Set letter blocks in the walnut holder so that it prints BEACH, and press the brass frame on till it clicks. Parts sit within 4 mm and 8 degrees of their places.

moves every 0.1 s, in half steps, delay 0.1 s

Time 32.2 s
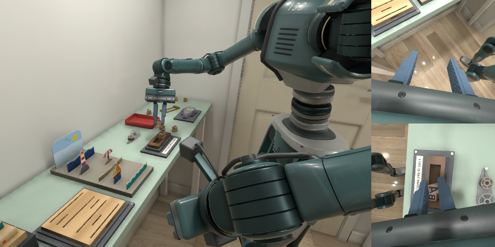C524 R478586440496588453400500508017e535539515 L503576324471574561590500543052e584499281

R500512487500534500500e510508503
R501514491500522500500
R501510496
hold
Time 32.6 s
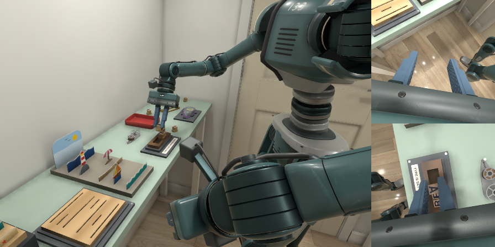C524 R478589437486588455405500530017e537542516 L503576324471574561590500543052e584499281

R500500500500500500500
hold
R500504500
R499516498501502502500
R501528496500502506500
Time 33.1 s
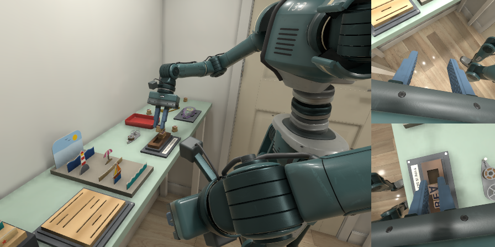C524 R477589437485588455405500531017e537542516 L503576324471574561590500543052e584499281

R501528497
R501522502
R499518504
R501516502
